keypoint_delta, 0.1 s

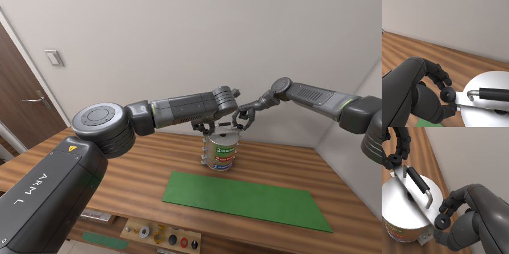R 238 333 515, -18 97 -17, -68 0 73, 31, tips 15 24 124, 24 70 125, 6 70 125, -10 40 66, -22 39 59. L 67 331 472, 18 97 16, 69 0 -73, 30, tips 15 -24 124, 24 -69 125, 7 -69 125, -10 -40 66, -21 -39 60. Base. Head -1 29. Camera 550, 0 55 83, 100 0 0

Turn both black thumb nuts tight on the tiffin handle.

R505499493474500517509500510t500506499i500497499m500497499r500500500l500500500 L495500507492500491527500484t500493499i500503499m499503499r500500500l500500500 B500500500
